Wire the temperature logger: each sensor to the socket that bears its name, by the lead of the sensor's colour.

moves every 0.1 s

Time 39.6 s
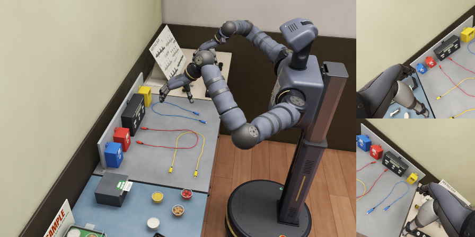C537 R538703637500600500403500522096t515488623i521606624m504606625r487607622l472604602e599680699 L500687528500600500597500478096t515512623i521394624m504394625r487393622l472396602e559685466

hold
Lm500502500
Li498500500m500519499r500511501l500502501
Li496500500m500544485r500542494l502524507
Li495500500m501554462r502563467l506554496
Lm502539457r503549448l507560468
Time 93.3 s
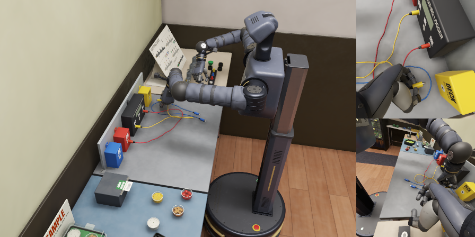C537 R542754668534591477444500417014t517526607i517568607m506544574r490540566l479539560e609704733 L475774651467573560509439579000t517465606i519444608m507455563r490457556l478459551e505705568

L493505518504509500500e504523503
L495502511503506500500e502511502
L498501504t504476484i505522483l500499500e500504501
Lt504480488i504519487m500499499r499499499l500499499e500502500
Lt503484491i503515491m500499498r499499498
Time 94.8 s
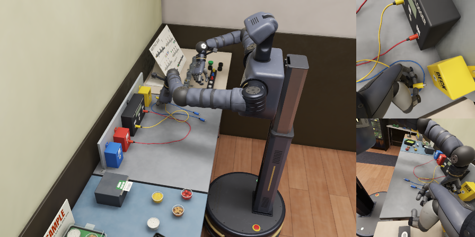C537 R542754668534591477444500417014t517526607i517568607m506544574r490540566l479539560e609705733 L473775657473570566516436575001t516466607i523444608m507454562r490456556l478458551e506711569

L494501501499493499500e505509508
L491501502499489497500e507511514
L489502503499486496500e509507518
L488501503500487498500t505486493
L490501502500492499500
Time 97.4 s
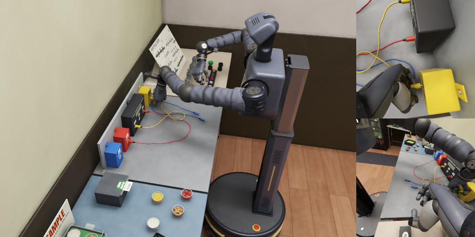C537 R543754668534591477444500417014t517526607i517568607m506544574r490540566l479539560e609705733 L463776659463572558496436577000t511463605i518443609m507454562r490456556l478458551e512714581

hold
hold
hold
L493499498t506487494i503514492
L499500500t501500500i500501500
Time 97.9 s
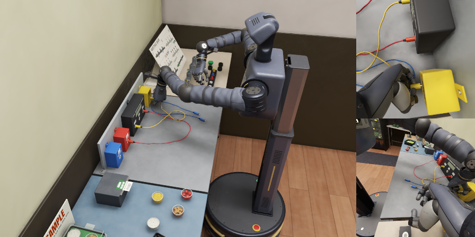C537 R542754668534591477444500417014t517526607i517568607m506544574r490540566l479539560e609705733 L463776659462572558496436577000t510464605i518443609m507454562r490456556l478458551e512714581

R498501500 L500501501t500501500i500499500
L500501500t500503500i500498500
L502500500t500504500i500497499
L503500500t501507502i499493499m500501503r500501502l500501501
L504499499t505506501m500502507r500502506l501503503
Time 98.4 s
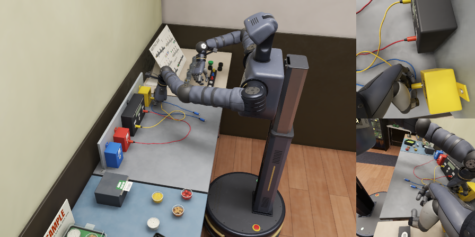C537 R542754668534591477444500417014t517526607i517568607m506544574r490540566l479539560e609705733 L464776659462572558496436577009t510470606i518437608m507455564r490457557l478458551e512714580

L505499498t506502501i500497500m500502507r500501504l501502505
Lt505499500m500501507r500503504l500501503
R500500500 Lt503498500i500501500m500500505r500501504l500500502
Lr500502503l500500502
Lt501496500i500505500m500500502r500500504l501501504
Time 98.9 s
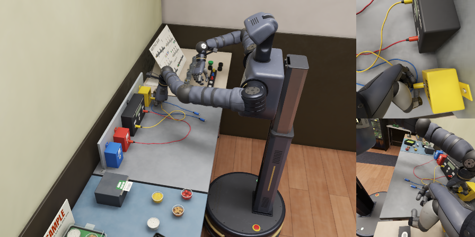C537 R542754668534591477444500417014t517526607i517568607m506544574r490540566l479539560e609705733 L465776659462572558496436577009t517470607i518436608m507457573r490460564l478460557e511714579

Li501505500r500500502
Lt501497500i501506500
Lt500498500i500506500l500500501
Lt500498500i500501500
Lt500497498i501505497
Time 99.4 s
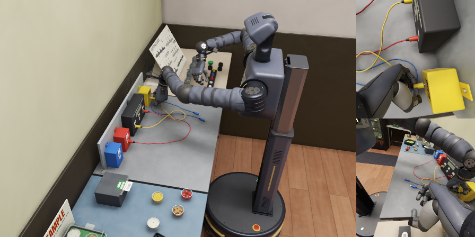C537 R542754668534591477444500417014t517526607i517568607m506544574r490540566l479539560e609705733 L465775659462572558496436577002t517467607i518441609m507457574r490460566l478461559e511714579

Lt502487492i503513491m500500498r500500497l500499498
Lt503479486i505521485m500500497l501500497
Lt504475484i506523483m500500497r500500497l501499497
Lm500500497r500500497l501499498
Lt503475483i505523483m500500497r500500497l501499498
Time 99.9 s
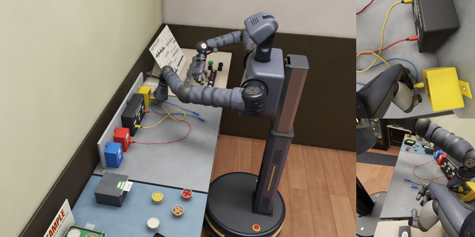C537 R542754668534591477444500417014t517526607i517568607m506544574r490540566l479539560e609705733 L465775659462572558497436577001t518466607i519444608m507457570r490460562l479460556e511714579

Lt503474482m500500497r500500497l500500498
Li506523482m500500497r500499497l500500498
L497501497
L495501497i506524481m500500497r500499497l500499498
L492501496
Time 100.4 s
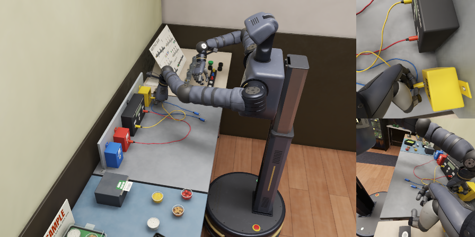C537 R542754668534591477444500417014t517526607i517568607m506544574r490540566l479539560e609705733 L465775659463572558497436577000t518466607i518444608m507457565r490459557l478459553e511714579

L489501496
L487501496m500499498r500499499l500499499
L485500497
L486500497
L487501496500499500500
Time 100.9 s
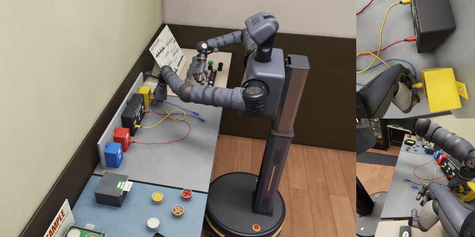C537 R543754668534591477444500417014t517526607i517568607m506544574r490540566l479539560e609705733 L464775659463572558497436577000t514465606i518443609m507456563r490458556l478458551e512714580

hold
hold
L488501497
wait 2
L487502496
L486503496
L484503495
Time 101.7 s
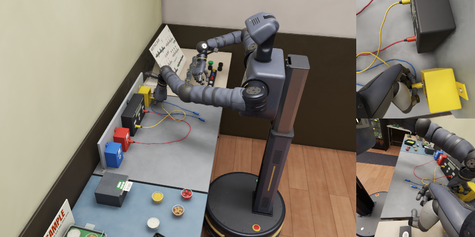C537 R543754668533591477444500417014t517526607i517568607m506544574r490540566l479539560e609705733 L464775659463572558497436577000t514465606i518443609m507456563r490458556l478458551e512714580

L483503495
hold
hold
L492502498m500499500r500499500
L496501499t507482489i504518487m500500502r500500501l501501501
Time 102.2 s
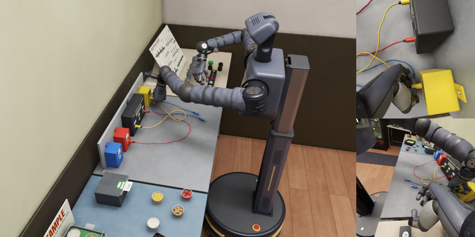C537 R543754668534591477444500417014t517526607i517568607m506544574r490540566l479539560e609705733 L463775659463572558496436577000t512464606i518444608m507455563r490458556l478458551e512714581

L498501499t506496497i501503496m500501507r500501503l500501503
L500501500t505507500i499491499m499500508r500502508l500502504
Lt504509501i498490500m499499507r500501505
Lt503509502i498490501m500500502r500501504l501501505
Lt501504501i499496501m500500502r500500504l501501504
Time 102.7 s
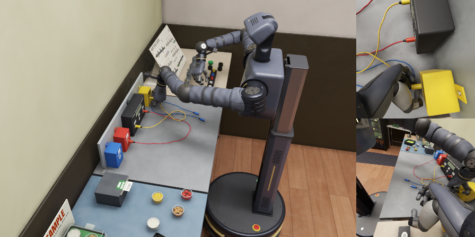C537 R542754668534591477444500417014t517526607i517568607m506544574r490540566l479539560e609705733 L463776659462572558496436577015t517474607i517432608m506456572r490460564l479461557e512714580

Lt500500499r500500503
Lt500499499i500501500m500501503
hold
L501499500t500499500m500500501
hold
Lr499500501
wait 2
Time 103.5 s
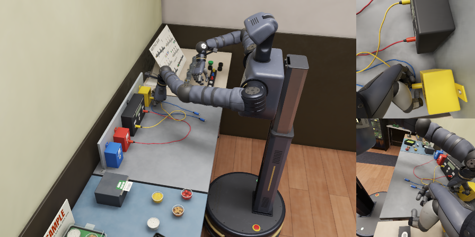C537 R542754668534591477444500417014t517526607i517568607m506544574r490540566l479539560e609705733 L463775659462572558496436577013t517472606i517433608m506456574r490460566l479461559e512714580

hold
L502500500t500498500i501503499r500500499
L504500501t500492497i501509496m500500498r500500497l500500498
Lt500496500i501505500m500500501r501500500l500500501
Lt500498501i500504501m500500501l500500501
Li499498502m500500501
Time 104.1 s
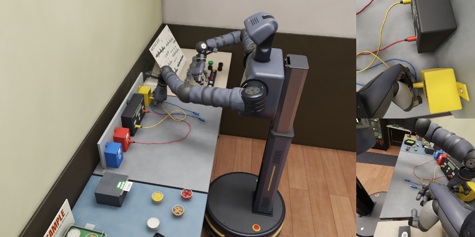C537 R542754668534591477444500417014t517526607i517568607m506544574r490540566l479539560e609705733 L464775659462572558496436577005t517468606i518439608m506457574r490460566l479461560e512714580

Lt500499500
Lt500497500i500498500
Lt500496500
Lt500496500
Lt501495497i501507497m500500499r499500499l500500499
Lt502487491i503515492m500500497r500500497l501500498
Lt503479485i504521486m500500497r500500497l501500497
Lt503479486i504519488m500500497r500500497
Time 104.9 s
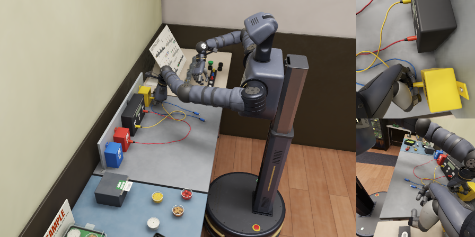C537 R542754668534591477444500417014t517526607i517568607m506544574r490540566l479539560e609705733 L464775660463572558496436577000t518464606i520441606m506456572r490460564l479461558e512714580

Lt503477484i503520487m500500497r500500497l501500497
Lm500500497r500500497
Lt504476483m500500497r500500497l500499498
Li504520487m500500497r500500497l500500498
hold
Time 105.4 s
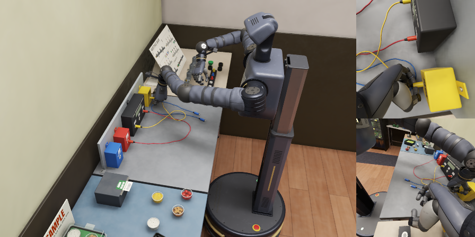C537 R542754668534591477444500417014t517526607i517568607m506544574r490540566l479539560e609705733 L464775660463572558496436577000t517463606i519441606m506456567r490460559l479460554e512714580

Li504521486m500500497r500499498l500499498
hold
L498500498
L495499498t504476482m500499498r499499499l500499499
L493499499
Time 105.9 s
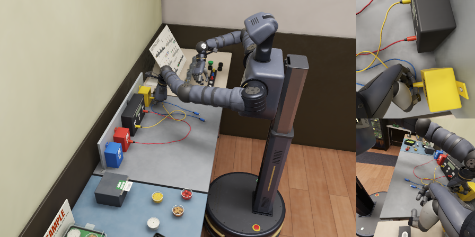C537 R542754668534591477444500417014t517526607i517568607m506544574r490540566l479539560e609705733 L464775660463573558496436577000t517463606i519441606m506456564r490459557l479459552e512714580

L492499499
Li505522486r500499499l500499499
hold
hold
L495500498t505479485i504520488m500500501r500499500l500500501
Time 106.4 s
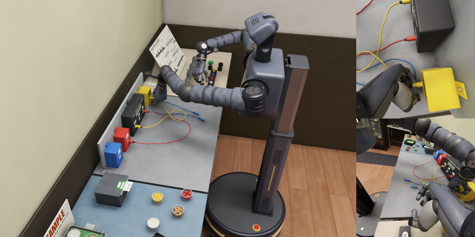C537 R542754668534591477444500417014t517526607i517568607m506544574r490540566l479539560e609705733 L464775660463573558496436577000t516463606i518441607m506455563r490458556l478458551e512714581

L499500500t503490493i502510494m500501505r500501502l501502502
L500500500t502503500i500497500m500502508r500501505l501501505
L501500501t501509500i499492501m500500506r500502509l500502504
Lt501510501i499492502m500500503r500501508l500501503
Lt501508501i499494501m500500505r500500506l500500502
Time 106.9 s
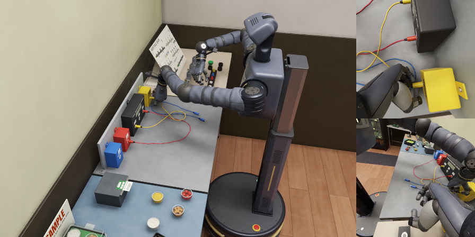C537 R542754668534591477444500417014t517526607i517568607m506544574r490540566l479539560e609705733 L464775660462572558496436577010t517471606i518435607m506456570r490460565l478460556e512714581

Lt500503500i500498500m500500504r500500504l500500502
Lt500499500i500501500
Li500501500l500500502
Lt500497500i500503500r500499499l501501502
L501501498t500494498i501505498m500500499r500500498l501501501
L502501497t501488495i502512495m500500497r500500497l501500498
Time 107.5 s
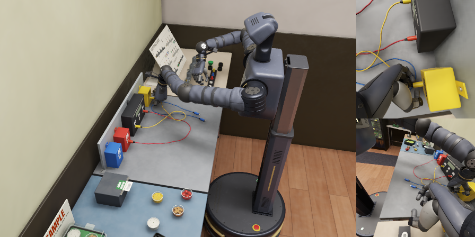C537 R542754668534591477444500417014t517526607i517568607m506544574r490540566l479539560e609705733 L464775660463572558496436577009t518470606i518436607m506457574r490460567l479461559e512714580

Lt502482491i503517491r500500497
Lt503479489i504518489m500500497r500500497l501500497
L501500500t503478488i504518489m500500497r500500497l500500498
Lt502478486i504519488m500500497r500500497l500500498
Lt503477485i505520487m500500497r500500497l500500498
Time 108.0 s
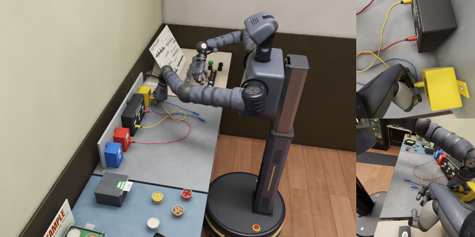C537 R542754668534591477444500417014t517526607i517568607m506544574r490540566l479539560e609705733 L465775660462572558497436577001t518465606i519441606m507457568r490460563l479461555e511714580

L500502498t503477484i505521486m500500497r500500497l501499498
Lm500500497r500500497l500499498
Lt503476483i505522485m500500497r500499497l500499498
L499502499
L497502500
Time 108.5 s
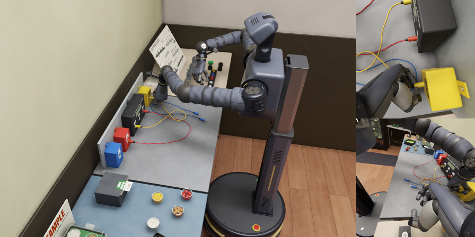C537 R542754668534591477444500417014t517526607i517568607m506544574r490540566l479539560e609705733 L465775659462572558497436577001t518465607i518442607m507457564r490460558l479459552e511714580

L495502500t503475482i505522484m500499499r500499498l500499499
L493502500
L491502500
L490502500m500499500r499499499
L489502500
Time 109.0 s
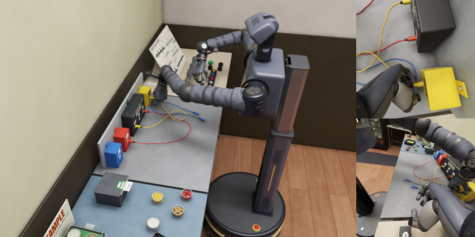C537 R543754668534591477444500417014t517526607i517568607m506544574r490540566l479539560e609705733 L464775660463572558496436577000t517463606i518441607m507455563r490458556l478458551e512714581

L488502500
L486502500
L485502500
L486501500
L486501499
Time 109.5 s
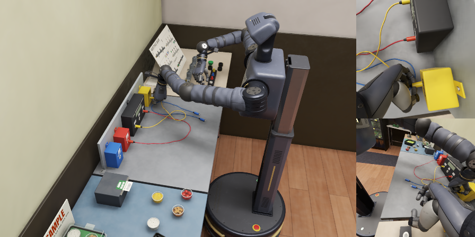C537 R543754668533591477444500417014t517526607i517568607m506544574r490540566l479539560e609705733 L463775660463572558496436577000t514462605i518440607m507455563r490458556l478458551e513714582

hold
hold
L492501499t507478486r500499500
L496501500t506485491i504517489m500501502r500500501l500501501
L499501500t505499498i501504496m500500506r500501503l501502505
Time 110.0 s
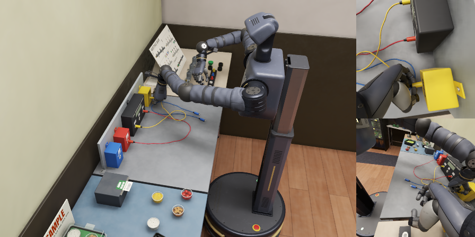C537 R542754668534591477444500417014t517526607i517568607m506544574r490540566l479539560e609705733 L464775660462572558496436577000t514463605i518441607m507455564r490458557l478459552e512713581

L501500501t503509503i499494500m500502508r500502508
Lt503510502i499492501m500501508r500501506l501501506
Lt502510502i499492502m500501504r500501504
Lt501504500i500497501m500500503r500500504l500501502
Lr500500505l500500502
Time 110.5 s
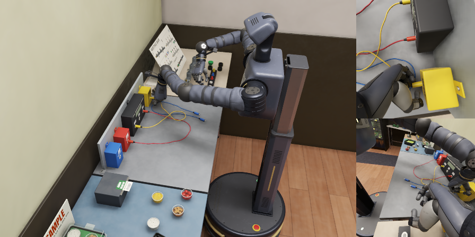C537 R542754668534591477444500417014t517526607i517568607m506544574r490540566l479539560e609705733 L464774660462572558496436577014t518474607i517432608m507457574r490460565l479461559e512713581

L501499499r500500505l500500501
L504494498
L507488497500498500500
L511482494498494500500
L515480493497491500500r500500498
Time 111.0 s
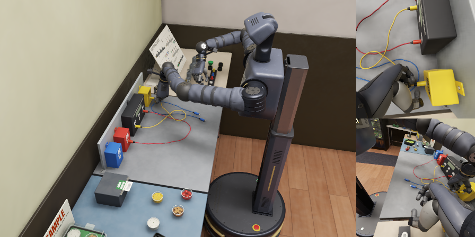C537 R542754668534591477444500417014t517526607i517568607m506544574r490540566l479539560e609705733 L467769658459573554492438578014t518473607i518433608m507457574r490460569l479461560e510711579

L516483493497487500500
L515488493496483499500r500500498
L514491493495482499500r500500498
L514493493495482499500
L515495492495482498500
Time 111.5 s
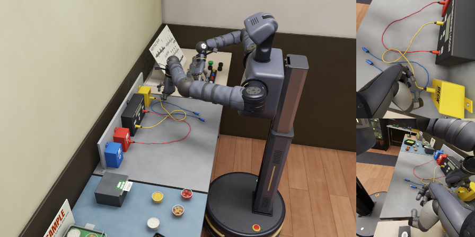C537 R542754668534591477444500417014t517526607i517568607m506544574r490540566l479539560e609705733 L475763653446577533467444576014t518473607i518433608m507457574r490460566l479461560e512707583

L516496491495482498500
L516496490495481498500
L517497490496481497500
L517498490496482497500e504498505
L518499490496482497500e503497504
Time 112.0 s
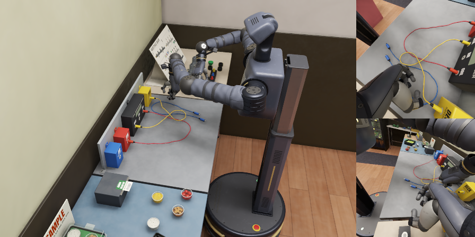C537 R542754668534591477444500417014t517526607i517568607m506544574r490540566l479539560e609705733 L484761647443582507440452564014t518473607i518433608m507457574r490460566l479461560e515707587

L519500489496482497500e501497502
L519500488496482496500e500499499
L518500488497481496500e498498497
L518501487497481496500e497499495
L519502487497482496500e496500493
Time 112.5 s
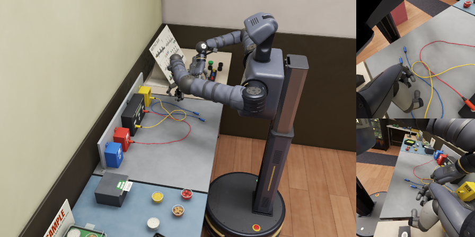C537 R542754668534591477444500417014t517526607i517568607m506544574r490540566l479539560e609705733 L494762639450585483418460541014t518473607i518433608m507457574r490460566l479461560e514706586

L520503488498482495500e495502491
L519504487498481495500
L519503487498481495500e493506485
L519504487499482495500e491502484
L519505487499482495500e491503483
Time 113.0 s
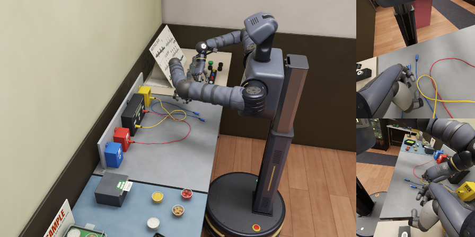C537 R542754668534591477444500417014t517526607i517568607m506544574r490540566l479539560e609705733 L505764632467588466406469512014t518473607i518433608m507457574r490460566l479461560e510708580

L519505487499481495500e492510479
L519506487500481495500e492514477
L518506487500482494500e492511477
L517506487500482494500e493512475
L517506488500481495500
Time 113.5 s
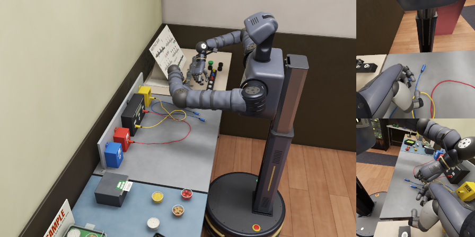C537 R542754668534591477444500417014t517526607i517568607m506544574r490540566l479539560e609705733 L516767625489590457405478479014t518473607i518433608m507457574r490460566l479461560e506713567

L517507488501481495500
L516507488502482495500
L516507489502482495500
L515508489502482495500
L514508489502482495500
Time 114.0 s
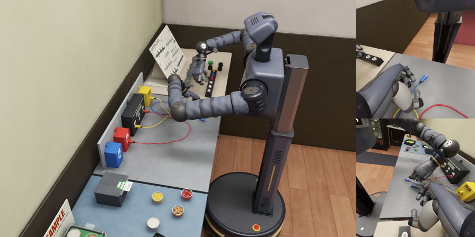C537 R542754668534591477444500417014t517526607i517568607m506544574r490540566l479539560e609705733 L526772619512591460416488447014t518473607i518433608m507457574r490460566l479461560e504721551

L513508490502481495500
L512508491503481496500
L511508492503483496500
L510507493503484496500
L507505495502488498500
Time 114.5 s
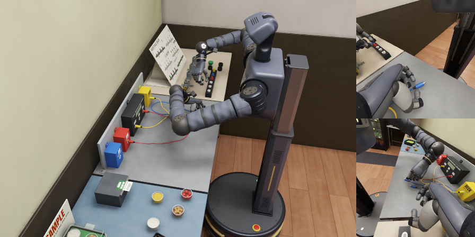C537 R542754668534591477444500417014t517526607i517568607m506544574r490540566l479539560e609705733 L532776615530591472437496422014t518473607i518433608m507457574r490460566l479461560e505727534

L505503496502492499500
L503502498501496499500
hold
hold
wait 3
L499500499
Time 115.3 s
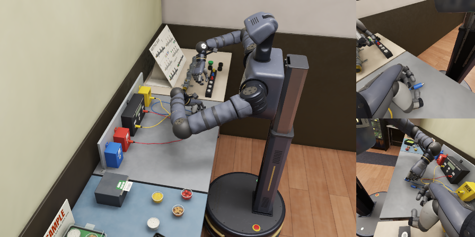C537 R542754668534591477444500417014t517526607i517568607m506544574r490540566l479539560e609705733 L534776614532591474441498419014t518473607i518433608m507457574r490460566l479461560e506728530

hold
hold
hold
L502504503
L504509506
L505512506
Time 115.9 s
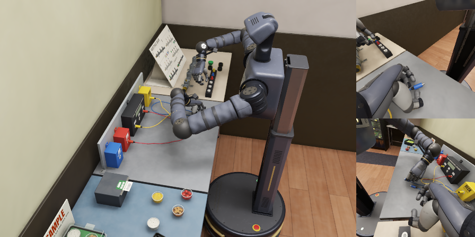C537 R542754668534591477444500417014t517526607i517568607m506544574r490540566l479539560e609705733 L534778615532591474441498419014t518473607i518433608m507457574r490460566l479461560e507729531

L504513505
L503513503
L501512501
L500509500
L500507500
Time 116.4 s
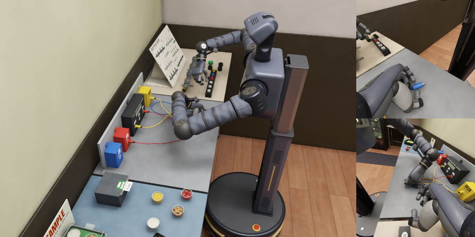C537 R542754668534591477444500417014t517526607i517568607m506544574r490540566l479539560e609705733 L535784617532591475441498419014t518473607i518433608m507457574r490461565l479461560e508732533

Lt500495500i500505500r500499501
hold
Li500505500
Li501505500
Lt500499500i501505500
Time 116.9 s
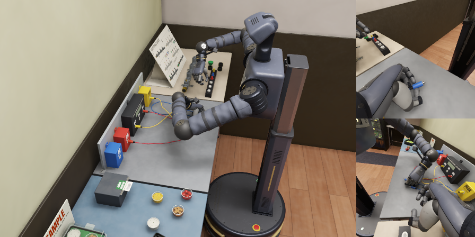C537 R542754668534591477444500417014t517526607i517568607m506544574r490540566l479539560e609705733 L535785617532591474441498419005t518468607i518439608m507457574r490460566l479461560e508733533

Lt500498500i501505501
Lt500497500i499500500
Lt500492496i501507496m500500499r500500499l500500499
Lt502483490i503515489m500500497r500500497l501500497
Lt502481488i504519487
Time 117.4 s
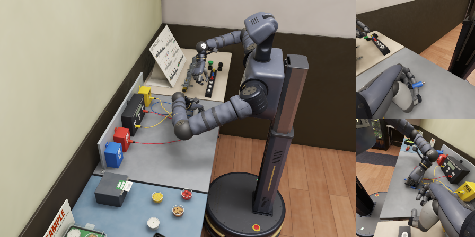C537 R542754668534591477444500417014t517526607i517568607m506544574r490540566l479539560e609705733 L535785617532591474441498419000t518465606i519443607m507457573r490460565l479461558e508733533

Lt502486492i503515491m500500497r500500497l501499497
Lt501489495i502513494m500500497r500500497
Lt501491496i502511495m500500497r500500497l500500498
Lm500500497r500500497l500500498
Lt501490495m500500497l500500498
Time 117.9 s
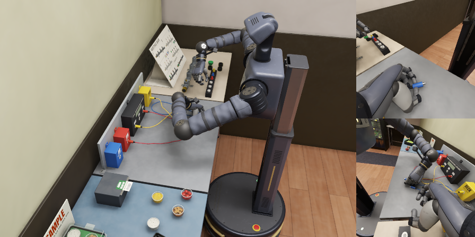C537 R542754668534591477444500417014t517526607i517568607m506544574r490540566l479539560e609705733 L535785617532591474441498419001t518465606i521443608m507457568r490460560l479460554e508733533

L500499500500501500500m500500497r500499497l500499498
L500496499500503500500
L498491500500506501500m500500497l500499498
L497487500500509501500m500499498r500499499
L496485500499513500500
